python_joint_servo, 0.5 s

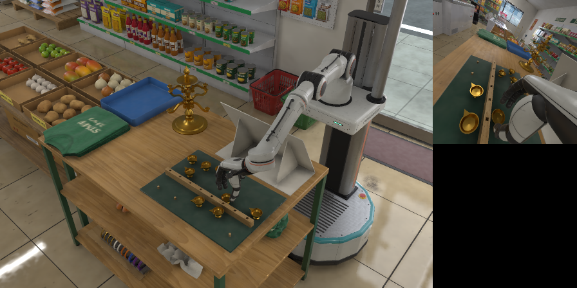R joints -11 75 33 -71 107 93, 807 -10 890, 10 -7 -99, -31 -95 3, 52, tips 21 30 177, 34 104 178, 9 104 178, -15 57 94, -30 55 84. Torso joints 585. Base. Camera 1700 793 2041, -57 -55 -61, -69 73 -1
arm.servo_j([-0.187, 1.303, 0.577, -1.236, 1.876, 1.627])
arm.gripper.move(0.052)
arm.move_thumb(0.021, 0.030, 0.177)
arm.move_index(0.034, 0.104, 0.178)
arm.move_middle(0.009, 0.104, 0.178)
arm.move_ring(-0.015, 0.057, 0.094)
arm.move_little(-0.030, 0.055, 0.084)
torso.move(0.585)
base.move(0.000, 0.000, 0.000)

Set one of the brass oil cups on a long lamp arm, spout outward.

arm.servo_j([-0.185, 1.359, 0.533, -1.228, 1.859, 1.642])
arm.gripper.move(0.043)
arm.move_thumb(0.021, 0.033, 0.177)
arm.move_index(0.034, 0.098, 0.178)
arm.move_middle(0.009, 0.098, 0.178)
arm.move_ring(-0.014, 0.057, 0.094)
arm.move_little(-0.030, 0.056, 0.084)
